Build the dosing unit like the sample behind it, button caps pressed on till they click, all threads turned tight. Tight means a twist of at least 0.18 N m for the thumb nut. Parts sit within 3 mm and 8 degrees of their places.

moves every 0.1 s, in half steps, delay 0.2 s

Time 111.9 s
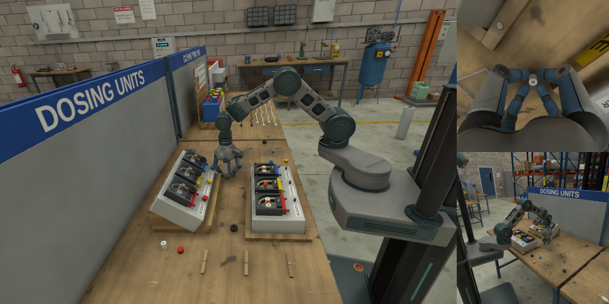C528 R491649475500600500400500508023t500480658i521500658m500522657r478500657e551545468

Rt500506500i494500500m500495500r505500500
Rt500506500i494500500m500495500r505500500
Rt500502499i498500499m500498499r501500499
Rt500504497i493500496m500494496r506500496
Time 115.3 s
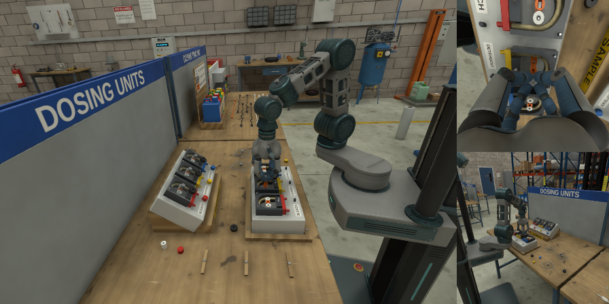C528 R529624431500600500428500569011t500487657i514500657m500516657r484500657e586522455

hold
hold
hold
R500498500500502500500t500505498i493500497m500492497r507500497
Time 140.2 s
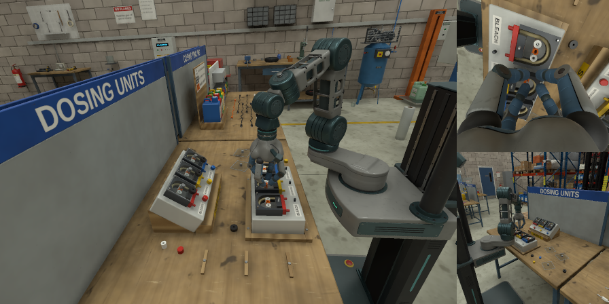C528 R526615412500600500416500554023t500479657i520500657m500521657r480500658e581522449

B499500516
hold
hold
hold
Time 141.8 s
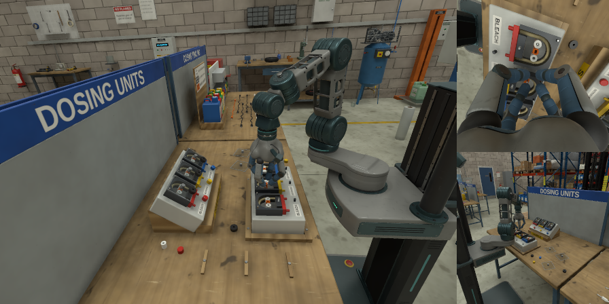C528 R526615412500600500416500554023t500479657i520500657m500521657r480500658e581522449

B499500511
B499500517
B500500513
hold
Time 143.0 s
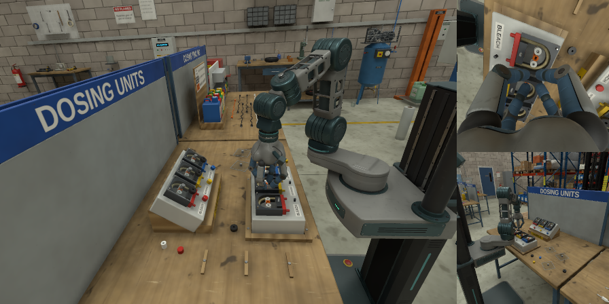C528 R527615409500600500414500551023t500479657i520500657m500521657r480500658e580522448

hold
hold
hold
hold
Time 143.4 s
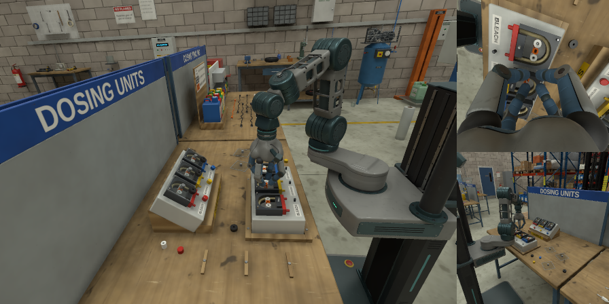C528 R526615413500600500416500554023t500479657i520500657m500521657r480500658e581522449

hold
B500500505
B499500513
B499500517
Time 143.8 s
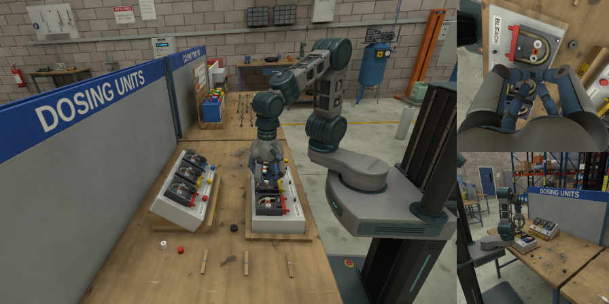C528 R526615412500600500416500554023t500479657i520500657m500521657r480500658e581522449

hold
hold
hold
hold
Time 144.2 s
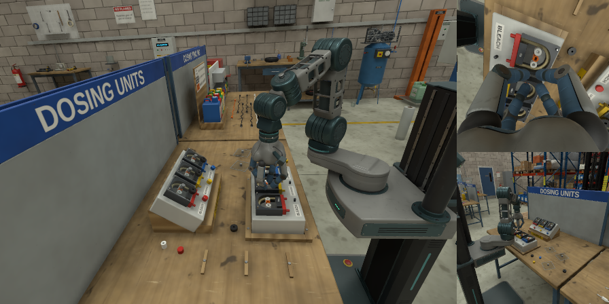C528 R527615408500600500414500551023t500479657i520500657m500521657r480500658e580522448

hold
hold
B500500496
B501500489
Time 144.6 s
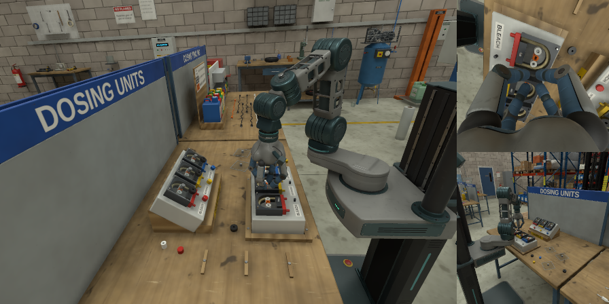C528 R527615409500600500414500551023t500479657i520500657m500521657r480500658e580522448

B501500484
B500500488
hold
hold
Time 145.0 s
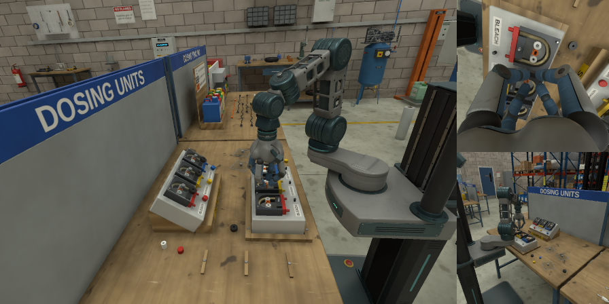C528 R526615412500600500416500554023t500479657i520500657m500521657r480500658e581522449

hold
hold
hold
B500500502
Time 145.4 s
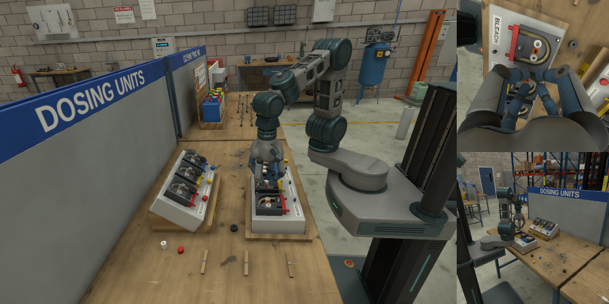C528 R526615412500600500416500554023t500479657i520500657m500521657r480500658e581522449

B500500509
B499500515
B499500514
hold
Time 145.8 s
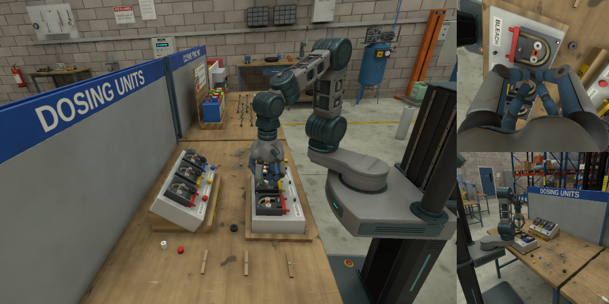C528 R526615411500600500415500553023t500479657i520500657m500521657r480500658e581522449

hold
hold
hold
hold
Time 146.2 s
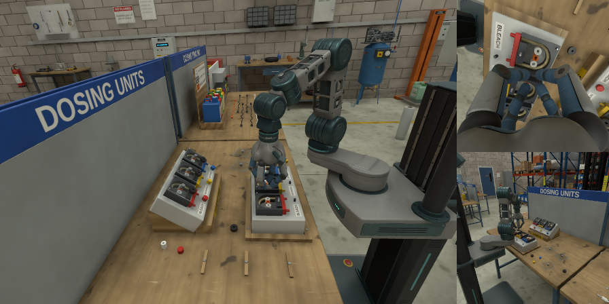C528 R527615409500600500414500551023t500479657i520500657m500521657r480500658e580522448

B500500494
B501500486
B501500483
hold
hold
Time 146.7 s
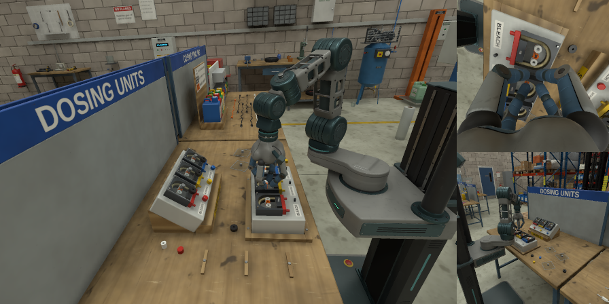C528 R526615411500600500415500553023t500479657i520500657m500521657r480500658e581522449

hold
hold
hold
hold
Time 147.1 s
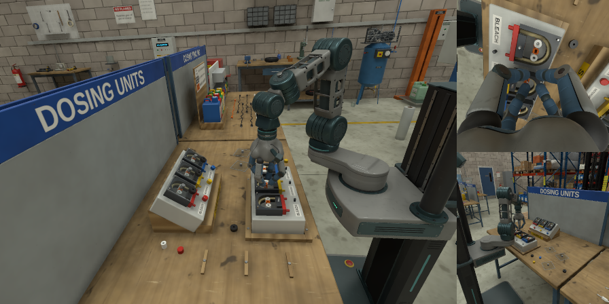C528 R526615413500600500416500554023t500479657i520500657m500521657r480500658e581522450

B500500504
B499500512
B499500517
B500500512
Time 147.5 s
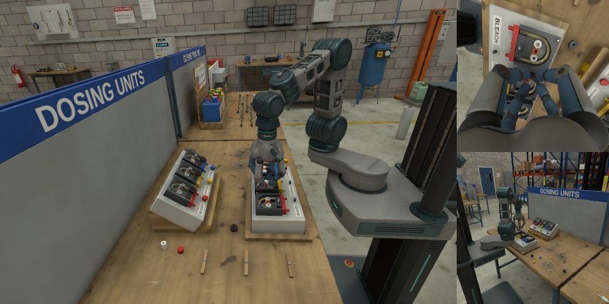C528 R526615412500600500416500554023t500479657i520500657m500521657r480500658e581522449

hold
hold
hold
hold
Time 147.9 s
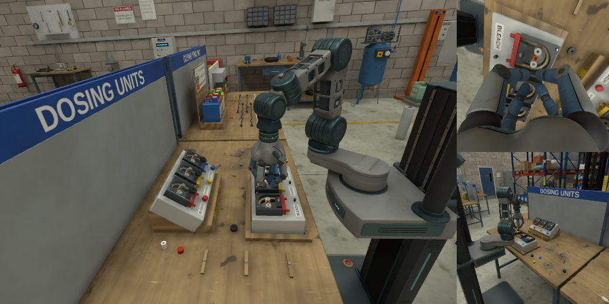C528 R527615409500600500414500551023t500479657i520500657m500521657r480500658e580522448

hold
B500500498
B500500491
B501500484
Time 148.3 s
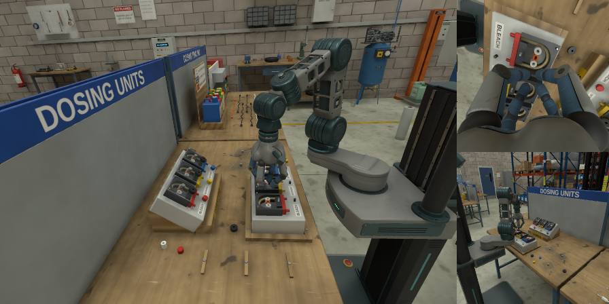C528 R527615409500600500414500551023t500479657i520500657m500521657r480500658e580522448

B501500486
hold
hold
hold
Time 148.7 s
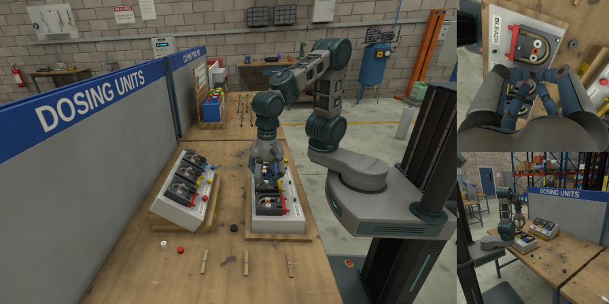C528 R526615413500600500416500554023t500479657i520500657m500521657r480500658e581522449

hold
hold
B500500507
B499500515
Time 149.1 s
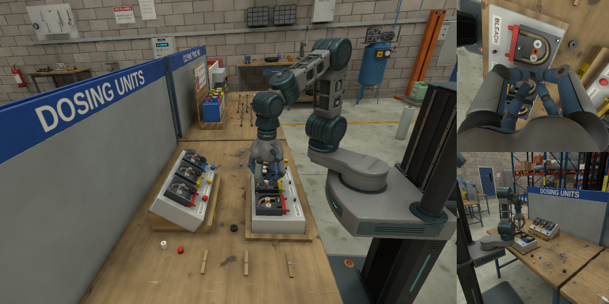C528 R526615412500600500416500554023t500479657i520500657m500521657r480500658e581522449

B499500516
hold
hold
hold
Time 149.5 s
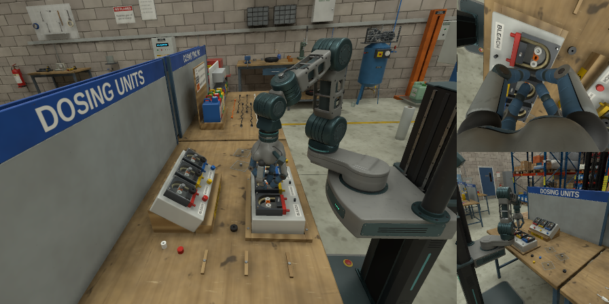C528 R527615408500600500414500551023t500479657i520500657m500521657r480500658e580522448

hold
hold
B500500495
B501500487
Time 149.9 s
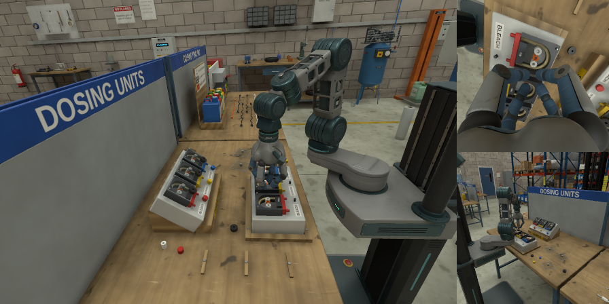C528 R527615409500600500414500551023t500479657i520500657m500521657r480500658e580522448

B501500483
B500500489
hold
hold
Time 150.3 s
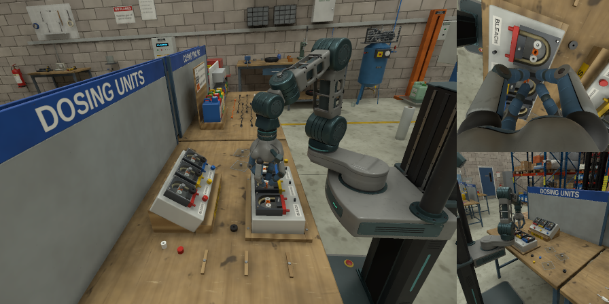C528 R526615413500600500416500554023t500479657i520500657m500521657r480500658e581522449

hold
hold
hold
B500500503
